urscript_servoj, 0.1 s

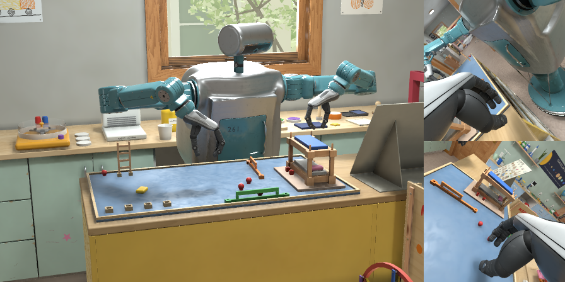R joints 118 71 -90 101 117 -69 -34, 518 -299 122, 1 1 -100, 46 89 1, 40, tips 15 19 125, 24 74 125, 7 74 126. L joints 103 77 -69 132 130 -79 -47, 338 224 121, 0 0 -100, 23 97 0, 22, tips 15 -28 124, 23 -65 125, 6 -65 125. Torso joints 176. Base. Camera 2159 -974 591, -89 38 -24, 39 92 -1
servoj([2.0527, 1.2349, -1.5749, 1.7652, 2.0335, -1.2042, -0.5892]) # right
rq_move(149) # right
set_thumb([0.015, 0.019, 0.125]) # right
set_index([0.024, 0.074, 0.125]) # right
set_middle([0.007, 0.074, 0.126]) # right
servoj([1.7899, 1.3482, -1.1994, 2.2978, 2.2643, -1.3731, -0.8158]) # left
rq_move(196) # left
set_thumb([0.015, -0.028, 0.124]) # left
set_index([0.023, -0.065, 0.125]) # left
set_middle([0.006, -0.065, 0.125]) # left
set_torso([0.176])
set_base([0.000, 0.000, 0.0000])

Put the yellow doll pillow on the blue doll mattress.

servoj([2.0126, 1.3421, -1.5568, 1.7176, 2.0484, -1.2502, -0.6989]) # right
servoj([1.7902, 1.3475, -1.1994, 2.2979, 2.2636, -1.3738, -0.8148]) # left
set_index([0.023, -0.065, 0.126]) # left
set_middle([0.006, -0.066, 0.125]) # left
set_base([0.000, 0.000, -0.0001])
